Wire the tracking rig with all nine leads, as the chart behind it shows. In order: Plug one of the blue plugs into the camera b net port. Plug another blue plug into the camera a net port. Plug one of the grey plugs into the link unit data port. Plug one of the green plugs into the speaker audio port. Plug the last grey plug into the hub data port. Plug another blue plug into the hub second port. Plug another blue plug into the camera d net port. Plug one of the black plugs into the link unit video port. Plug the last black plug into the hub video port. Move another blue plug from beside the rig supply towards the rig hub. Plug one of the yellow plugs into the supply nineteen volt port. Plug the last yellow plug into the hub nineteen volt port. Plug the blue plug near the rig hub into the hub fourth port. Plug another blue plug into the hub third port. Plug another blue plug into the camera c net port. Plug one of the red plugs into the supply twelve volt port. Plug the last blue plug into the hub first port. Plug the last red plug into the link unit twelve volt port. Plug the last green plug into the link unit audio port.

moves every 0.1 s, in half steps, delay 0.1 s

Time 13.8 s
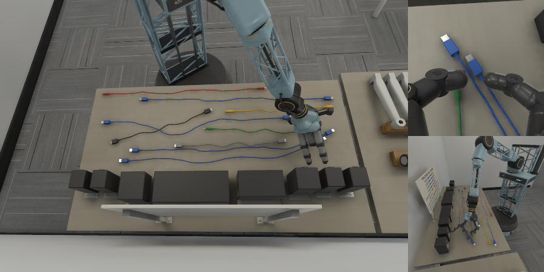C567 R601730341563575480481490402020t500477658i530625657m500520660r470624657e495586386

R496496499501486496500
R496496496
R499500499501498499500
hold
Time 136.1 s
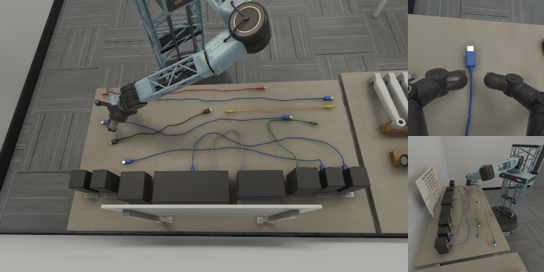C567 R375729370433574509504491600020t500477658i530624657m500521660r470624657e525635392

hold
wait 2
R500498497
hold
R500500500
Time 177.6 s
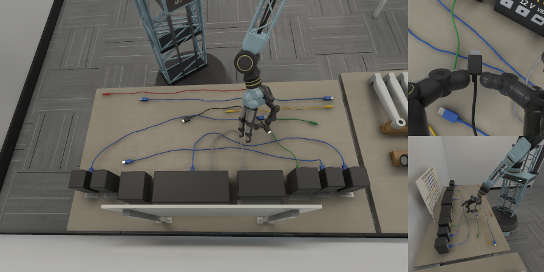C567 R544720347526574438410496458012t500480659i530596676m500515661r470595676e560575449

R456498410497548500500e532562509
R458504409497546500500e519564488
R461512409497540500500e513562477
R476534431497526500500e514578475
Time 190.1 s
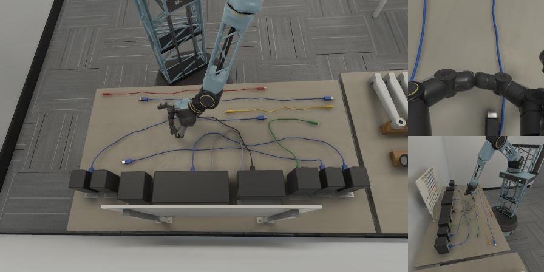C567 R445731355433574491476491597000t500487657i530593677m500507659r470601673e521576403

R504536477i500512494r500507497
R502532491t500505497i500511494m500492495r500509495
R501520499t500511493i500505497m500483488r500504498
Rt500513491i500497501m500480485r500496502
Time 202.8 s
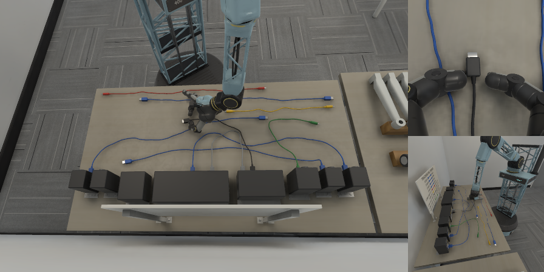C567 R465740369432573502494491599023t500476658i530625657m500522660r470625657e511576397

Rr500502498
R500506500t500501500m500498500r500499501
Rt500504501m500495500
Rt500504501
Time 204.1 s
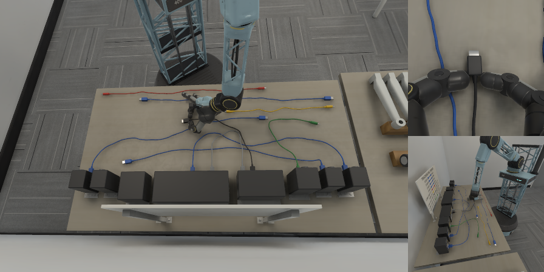C567 R465740369432574503494491599013t500480658i530619662m500515660r470626656e511578396

Ri500495503m500490495
Rt500507497i500495504m500489494r500492507
Ri500495503m500488494
Rt500508496i500496503r500493506
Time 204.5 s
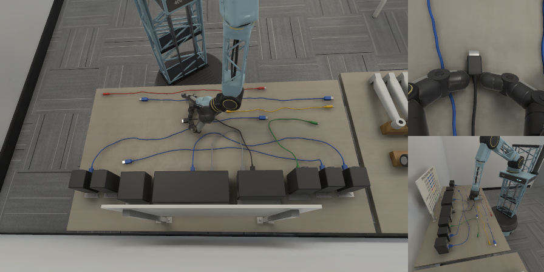C567 R465740369433574504494490599013t500480658i530614666m500515660r470623659e510578396

Rt500509496i500496502m500487493
Ri500497502m500486492
R500500500
R500496500t500510495i500497502m500484491r500492507
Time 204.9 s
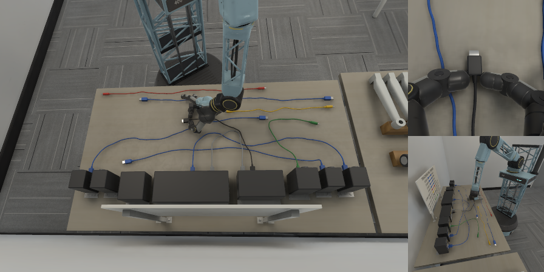C567 R465740369433574504494489599012t500480658i530609669m500515660r470622659e510578396

R499492499
R500486497t500511494i500497502m500483490r500493505
R503474497497498500500
R507460493497494500500t500512493i500497502m500481489r500495503
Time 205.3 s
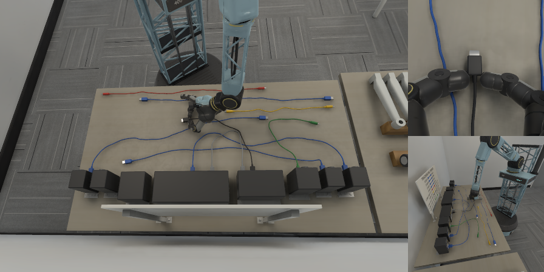C567 R465738369433574503494490599012t500480658i530606671m500515660r470614665e510576397

R516446479497478500500t500512494i500496502r500492505
R526436464497462500500t500509496i500494503m500486493r500492505
R533436454497452500500i500494503r500492505
R534446450496446502500t500511494i500494503m500484491r500492505e542456558
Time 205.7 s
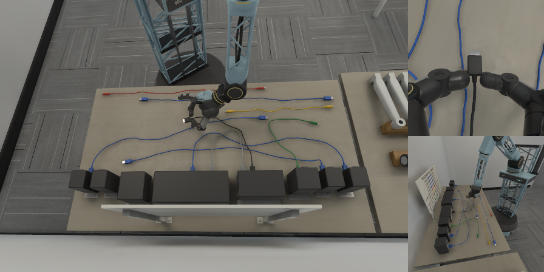C567 R469725363434574488473492596012t500480659i530601673m500515661r470607670e512566404

R538466448497444500500t500512493i500495502m500482489r500492504e550474552
R541484445496446499500t500513492m500479487e549492541
R537494447496452499500t500515491m500477485
R531500456497458500500t500516490m500476484r500497501e544512526
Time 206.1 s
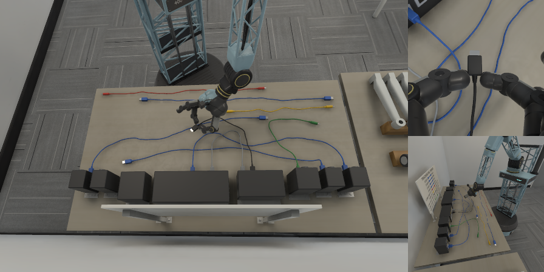C567 R477719350445574461437494578012t500480659i530595676m500515661r470598675e520559414

R530498460497460500500m500475484e537508522
R532498461497460497500r500498501e501500501
R530500460497462497500e466490481
R529500456497462497500
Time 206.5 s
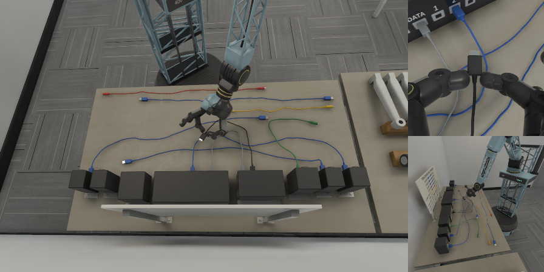C567 R485718341459573446417495556012t500480659i530595676m500515661r470595676e526560418

R534500453498458496500
R538502448498456496500
R539506438498454496500
R546512431498450496500
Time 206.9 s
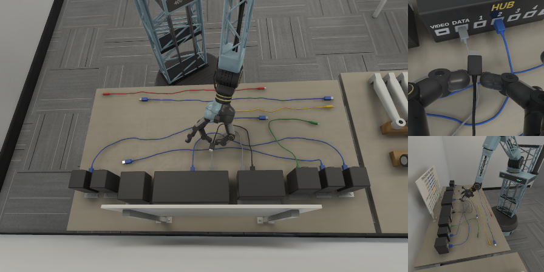C567 R493718330478573435404496528012t500480659i530595676m500515661r470595676e515558411

R539528435498460496500
R520554451498476496500
R508558467
R499544480
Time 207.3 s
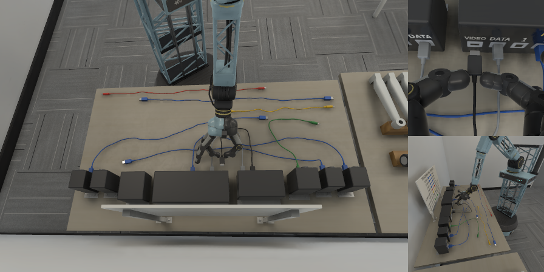C567 R500727318495573432400497504012t500480659i530595676m500515661r470595676e503564400

R498524487
R500510492
R500502492t500513492i500498501m500480488r500498501
Rt500510494i500496502m500486492r500496502
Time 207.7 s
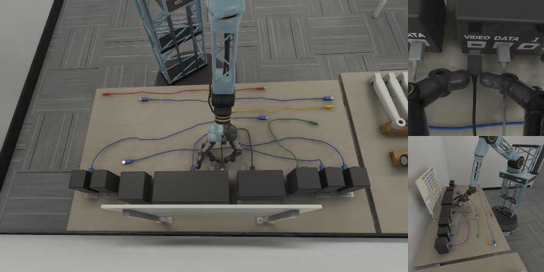C567 R500731315496573431400498503012t500480659i530595676m500515661r470595676e501570396

Rt500508495i500497501m500488493r500497501
Ri500499500r500499500
Ri500501499r500501499
R497500497
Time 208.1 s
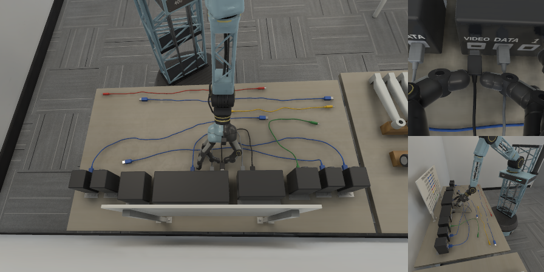C567 R500731315496573431400498503012t500480659i530592677m500515661r470592677e501570396

R495500493501500501500
R497500492
R500500494
R500500494501502501500
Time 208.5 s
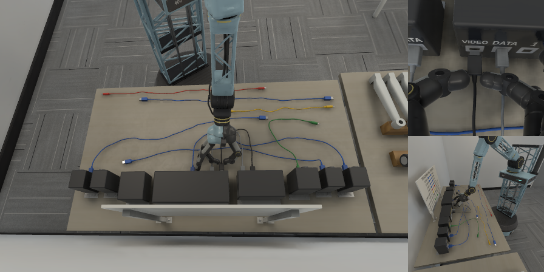C567 R499731313496573432400498503012t500480659i530593676m500515661r470593677e501570395

R500500492
R501500493
R500500494
R501500496500502500500t500510495i500502500m500485492r500501500
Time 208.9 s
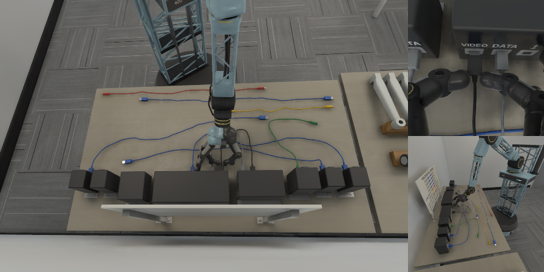C567 R499731312495573432400497504012t500480659i530593676m500515661r470593677e502571396

Rt500511494m500483490
Rt500513493i500501500m500480488r500501500
Rt500514492m500478487
Rt500516490m500475484
R500500497497502500500
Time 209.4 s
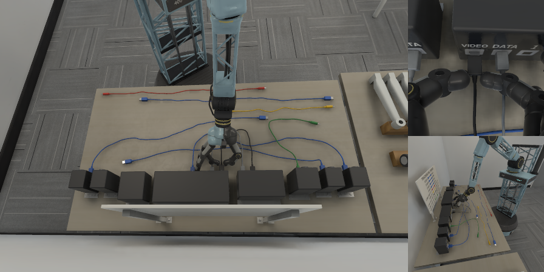C567 R499731312494573432400497505012t500480659i530595676m500515661r470595676e502571396

R501500499496504502500e527508508
R500500497497502503500e526508507
R500500494499498501500
R500500492
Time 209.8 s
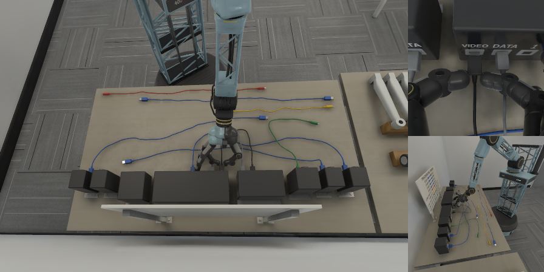C567 R500731312493572431400496507012t500480659i530595676m500515661r470595676e506572397

R501500487
R501500484499504501500
R499500483499508501500
R499502483500508500500
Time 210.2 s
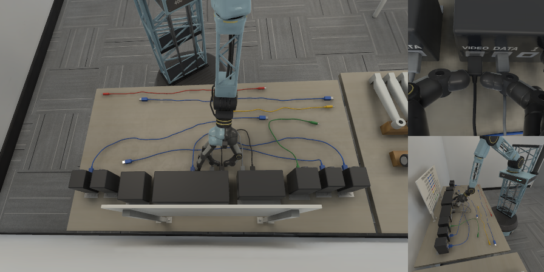C567 R500731311493572431400496507012t500480658i530595676m500515661r470595676e506572397

R498502482500506500500
R496502483500506500500
R496500483497508500500
R497500489497504500500
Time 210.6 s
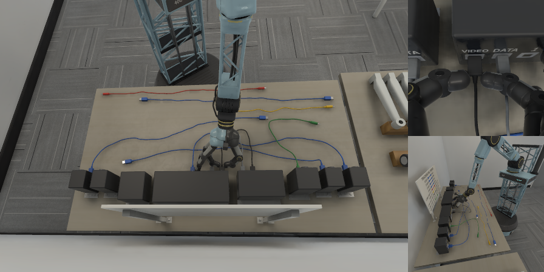C567 R500731310489572432401496511012t500480658i530595676m500516661r470595676e509573398

R496498496500498500500
R496498499
hold
hold
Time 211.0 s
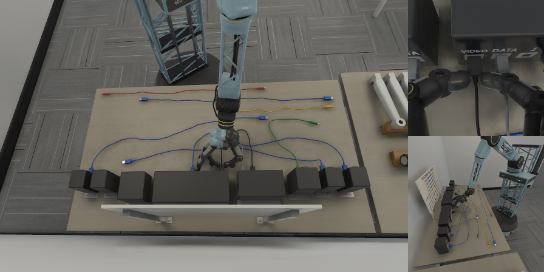C567 R500731310489572431401496511012t500480658i530595676m500516661r470595676e509573398

Rt500511494m500481489
Rt500503498m500494497
Rt500499500m500501500
hold
Rt500499500m500502500
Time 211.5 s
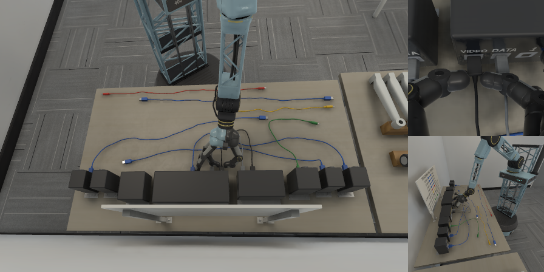C567 R500731310489572432401496511013t500480658i530595676m500516661r470595676e509573398

Rt500498500
R500500500t500496500m500504500
Rt500493500i500511494m500506499r500511494
Rt500495500i500519489r500517491
Rt500499500i500520488m500503499r500517490
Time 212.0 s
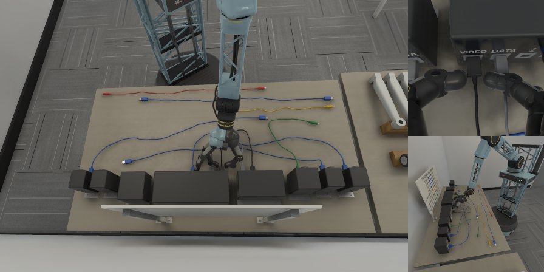C567 R499731310489572431401496512023t500475658i530600674m500521661r470600674e509573398

R502500504i500518488r500516489
R504496517t500502500i500513491r500514489
R511490536r500511492
R529482561i500504496r500509493
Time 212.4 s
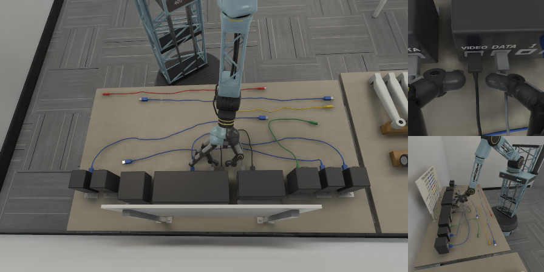C567 R500731313489572431401496512024t500475658i530622660m500523660r470619661e510573398

R544474577i500502498r500506495
R546452581500502500500
R521440572501508501500t500502500m500498500r500499500
R461452538500518503500t500501500i500499501m500497499r500498502
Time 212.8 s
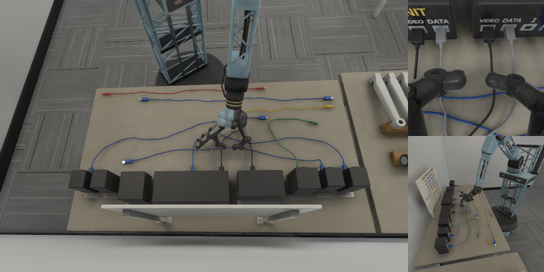C567 R509723329489572432401496512024t500475658i530624657m500523660r470626656e515564407

R407474505501528501500t500504498i500495505m500494497r500496504e495480514
R382486489501534501500t500501500i500501500m500499500r500500501e489494498
R382490489503536503500t500503499i500498502m500496499r500498502e493502493
R385498488503538503500t500499501i500502498m500502502r500501499e501514490
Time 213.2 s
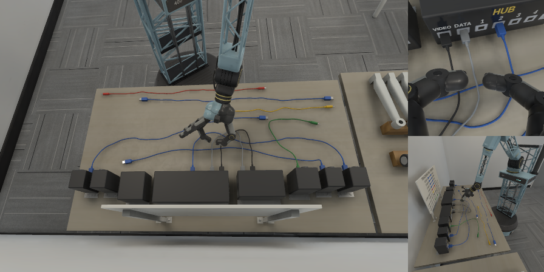C567 R489717331474572436406496533018t500478657i530623658m500519659r470624658e515557412

R385506488503540503500e508526485
R385512488503540503500e520538483
R387514488501540501500i500504497r500502498
R400514489500536503500
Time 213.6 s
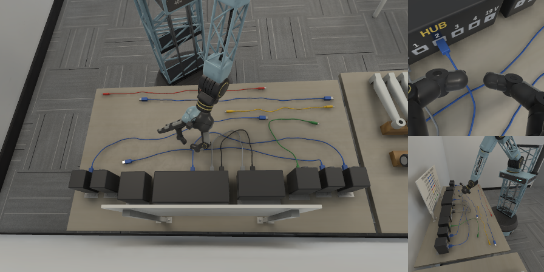C567 R463718329457573448419494558019t500477658i530622660m500520660r470623659e515561409

R413512490502532504500i500502498e509540478
R417510491501530501500i500501499r500503497e467524465
R404514490501534501500e432516453
R392516489501536501500
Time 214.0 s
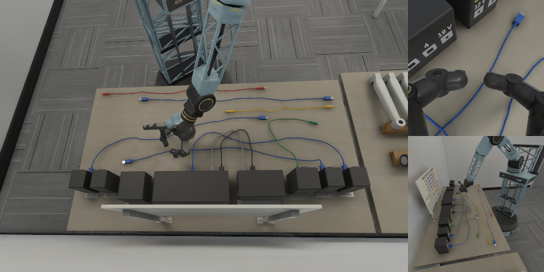C567 R443721327445573460436493576020t500477658i530625657m500520660r470622659e514569403

R389522490503534500500
R389524490503532500500
R395524489503530500500
R409522491501524499500
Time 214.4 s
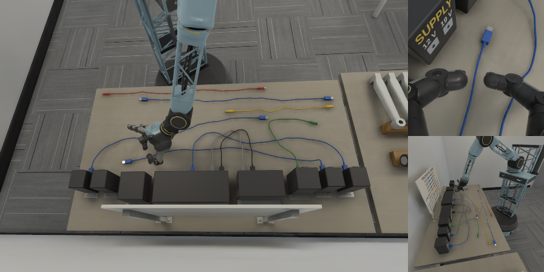C567 R416727324436574479460491591020t500477658i530625657m500520660r470622659e487575388

R436516494500514500500
R463510497500506500500
R484502499
hold
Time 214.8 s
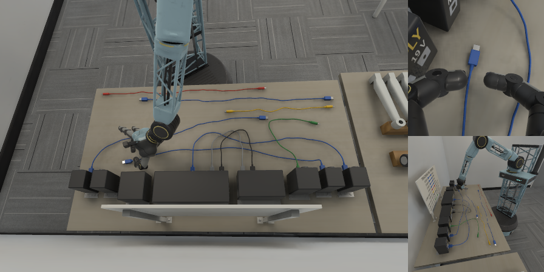C567 R407729323435574484467491594020t500477658i530625657m500520660r470622659e479578385

hold
R501500499
R499500499500502500500t500499500m500502500
R494506498
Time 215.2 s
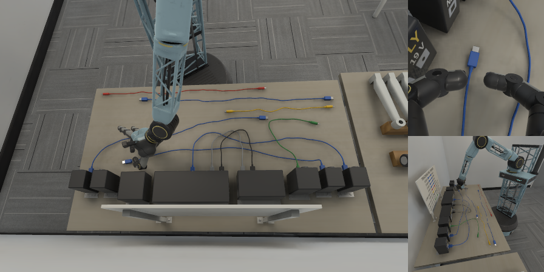C567 R406729323435574485467491594020t500477658i530625657m500520660r470622659e478578385

R488516495500502500500
R481530491499504501500
R477538490499506501500e495542482
R483538493
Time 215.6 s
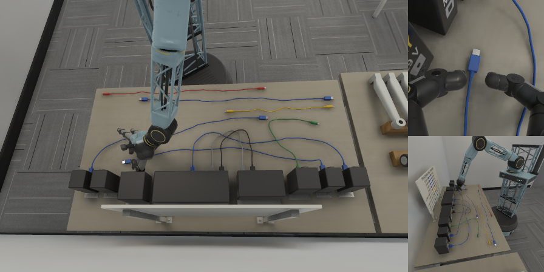C567 R403734322434574486470491595022t500476658i530625657m500522660r470622659e476582383

R490532494
R495524493t500499500
R498518496t500500501m500499500r500502498
Rt500503500m500496500
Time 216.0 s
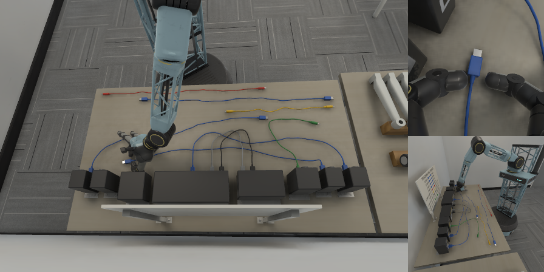C567 R401739321434573485470491595021t500478657i530625657m500522660r470624658e476588381

Rt500504500m500495500r500501499
Rt500504500m500495500
Rt500503500m500495500
R499506499t500503500m500495500
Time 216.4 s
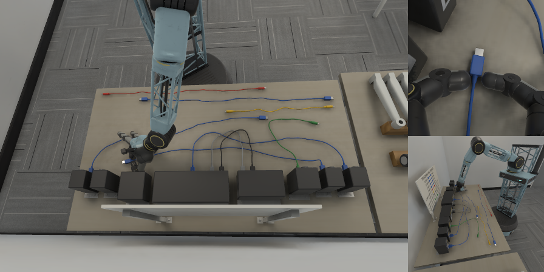C567 R401740321434574487470490595012t500482658i530625657m500517660r470625657e475589380

Rt500498500m500499499
Rt500503497i500496503m500490494r500498502
Rt500509495i500493506m500482489r500494505
Rt500513492i500493506m500478486r500490508
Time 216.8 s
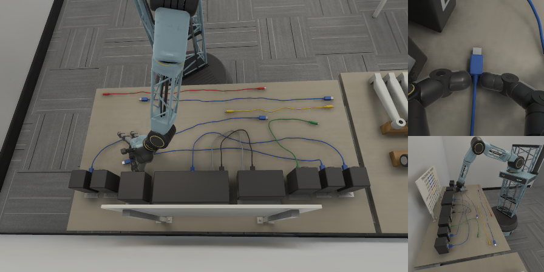C567 R401740321434574487470490595010t500482657i530623659m500515660r470625657e475589380

Ri500492506r500491508
Rt500515492i500492506m500477486r500493506
Ri500492506r500493506
R500504497i500492505r500492507
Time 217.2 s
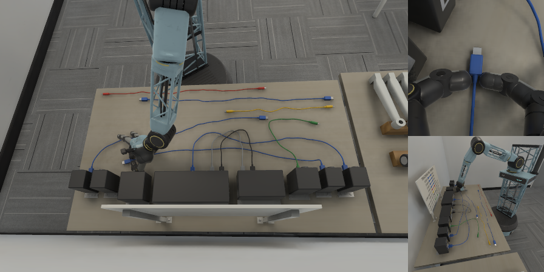C567 R401740321433574487470489595010t500482657i530613666m500515660r470624658e475589380

Ri500492505
Ri500492505m500476485
Ri500492505r500490508
Rt500514491i500493504r500490508
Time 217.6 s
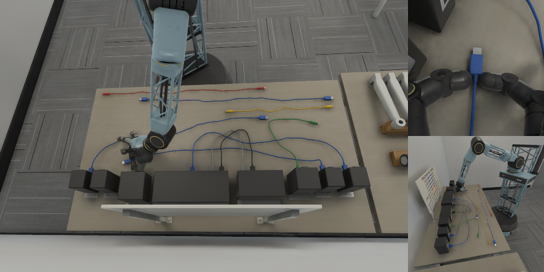C567 R401740321433574488470489595009t500482658i530604672m500515660r470623659e474589380

hold
R500504497496502499500
R501504499i500498501r500492506
hold
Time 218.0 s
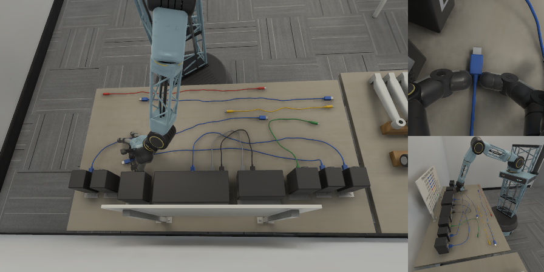C567 R400740321433574488471489595009t500482658i530598675m500515660r470622660e474589380

R504504498
hold
R505504497
hold
R504504498
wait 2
R504502498
R504498498
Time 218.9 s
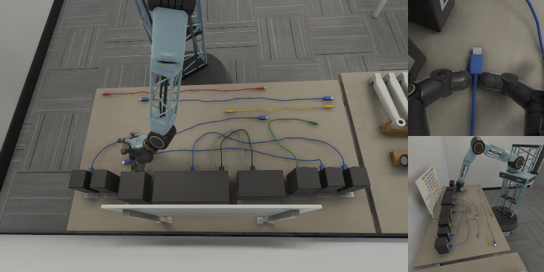C567 R401740321433574488471489595009t500482658i530597676m500515660r470621660e474589380

R504494498
R501488499i500499500r500492506
R500480500
R503470503i500499500r500492506
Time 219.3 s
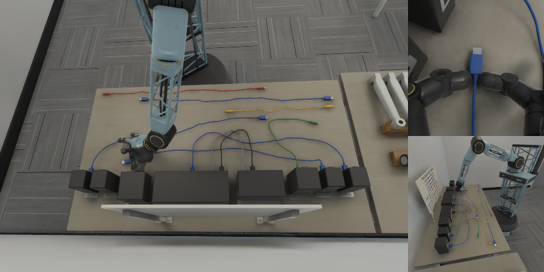C567 R401739321434574488471490595009t500482658i530597676m500515660r470617663e474587381

R515464513497490500500t500513492i500498501m500479487r500492505
R527462530499478501500t500509494i500496502m500484491r500492505
R533464538500472500500t500507496m500488494r500492505e578464532
R532474534500476500500t500506496i500498500m500489494r500492505e564474527
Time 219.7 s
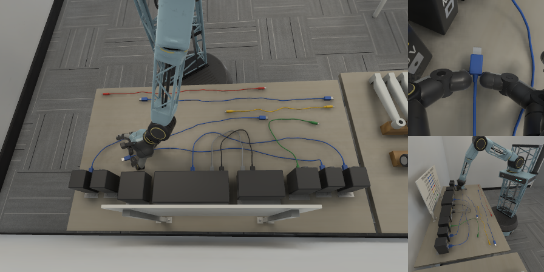C567 R404731324435573481463491593009t500482658i530595677m500515660r470607670e482580385

R524486524500480500500t500507496i500500499r500492504e555488522
R522490520501480501500
R523490523501480501500i500502499r500496502
R527492524501480501500m500488494r500496501
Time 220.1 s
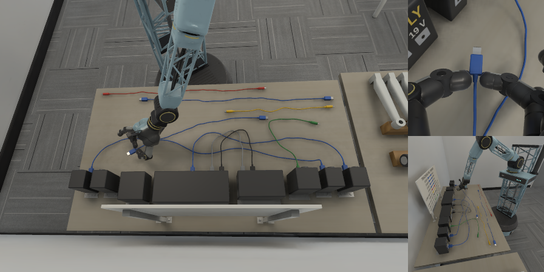C567 R410727330439574470448491585009t500482658i530593677m500515660r470598675e495577390

R535498521500474500500t500509495m500486492r500497501e435452504
R546502517500468500500t500510493i500501500m500483490e408448501
R553500515499462499500t500512493m500481489e412456502
R563502519499456499500t500513492m500479487e427468504
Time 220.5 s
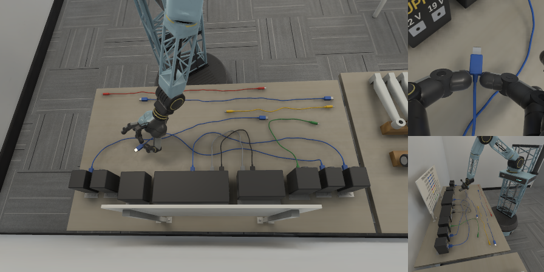C567 R418726334445573459432490573009t500482658i530594676m500515660r470594676e485568392

R571502523500452497500t500515491m500477485e441476503
R574504525500448497500
R573508520500448497500t500516491m500475485
R573522508500450497500t500516490
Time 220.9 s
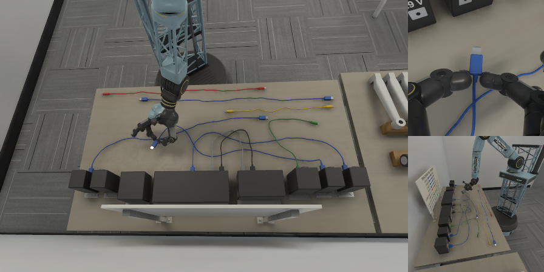C567 R436727340466573441409490541009t500482658i530595676m500515660r470594676e471562392

R566534498501456499500
R550546491500464500500
R532548491499476499500
R514542494499488499500
